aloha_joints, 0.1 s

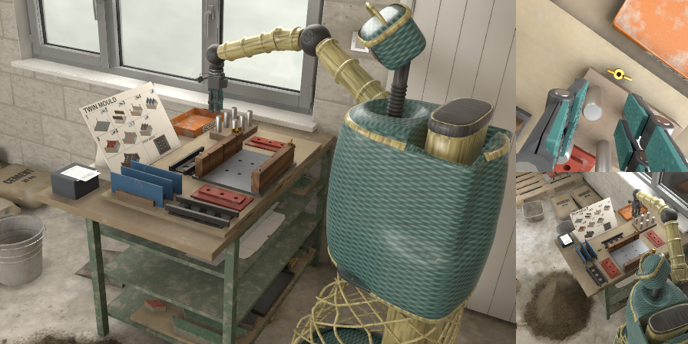R joints 121 13 15 53 -21 -70 -24, 985 -309 901, -1 0 -100, 48 -88 -1, 40. Torso joints 487. Base. Camera -481 1338 1654, 54 -72 -43, -79 -61 5
[2.109, 0.228, 0.262, 0.932, -0.359, -1.227, -0.426, 0.36, 0.487, 0.000, 0.000, 0.000]

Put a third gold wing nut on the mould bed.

[2.030, 0.207, 0.248, 0.793, -0.329, -1.268, -0.355, 0.36, 0.487, 0.000, 0.000, 0.000]
